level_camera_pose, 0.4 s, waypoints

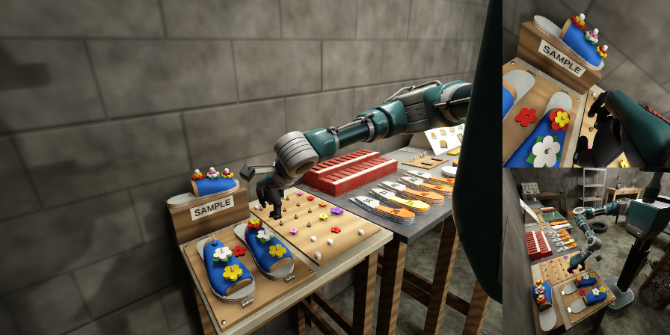R 15 319 552, -4 100 5, -38 -7 92, 21, tips 17 22 106, 17 72 108, 6 44 72, -10 40 62, -22 39 57. Base. Camera 419, -3 32 95, 99 10 0
R504580388496600505462493592021t500500500i500500500m500500500r500500500l500500500 B500500500

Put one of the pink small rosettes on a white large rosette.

R518588394499600501434498575021t500499500m500500502r500500504l501500502
